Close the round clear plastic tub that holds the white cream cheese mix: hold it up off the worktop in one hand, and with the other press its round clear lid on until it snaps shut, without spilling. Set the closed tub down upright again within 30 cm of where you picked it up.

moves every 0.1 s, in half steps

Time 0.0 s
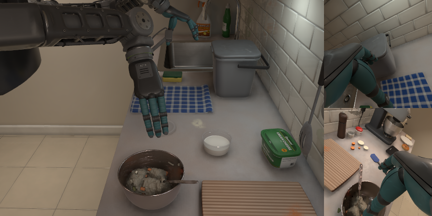C530 R496590401510599503517501401096t515488623i521606624m504606625r487607622e419526366 L518585535510599493403508477096t515512623i521394624m504394625r487393622e436571601

hold
Rt500499499i500502499
Rt500492497i500509496m500505498r500503499
Rt498484492i500518490m500514492r500510495
Rt499480487i500521486m500520486r500514491
Rt502483487i500518485m500515488r500520485
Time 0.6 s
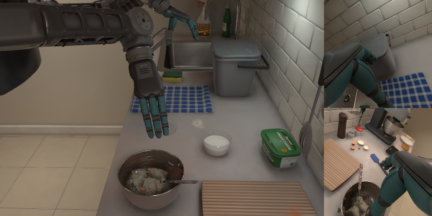C530 R496590401510599503517501401096t514473616i521620618m504618618r487615617e419526366 L518585535510599493403508477096t515512623i521394624m504394625r487393622e436571601

Rt502490490i500508491m500512489
Rt499496495i500505494m500506495r500510491
Rm500504497
Rt500500499
Lt500501499i500498499
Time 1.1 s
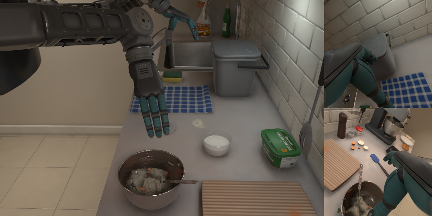C530 R496590401510599503517501401096t514464606i521629607m504630608r487630604e419526366 L518585535510599493403508477096t515512623i521394624m504394625r487393622e436571601

Lt500508497i500491496m500495498r500498499
Lt499515492i500485492m500486492r500491495
Lt501521487i500479486m500483489r500485490
Lt502518486i500481485m500484488r500483488
Lt499510491m500491492
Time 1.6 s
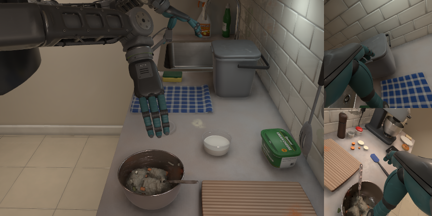C530 R496590401510599503517501401096t515464606i521629607m504630608r487631604e419526366 L518585535510599493403508477096t516531612i521376613m504377615r487380613e436571601

Lt499505495m500492493r500492494
Lt499501498r500494495
hold
R500502503
R500506508506500500500
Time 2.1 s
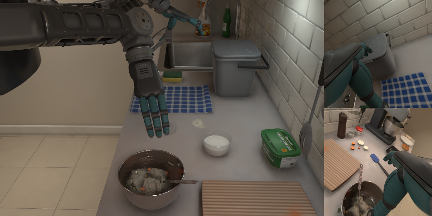C530 R496591401510599503517501401096t515464606i521629607m504630608r487631604e419526366 L518585535510599493403508477096t515536607i521370607m504370608r487370605e436571601

R498514521511500500500
R496526537518500502500e506504503
R496534554528502504500e510502507
R494540569537504504500e511506506
R489542585542506504500e514512506
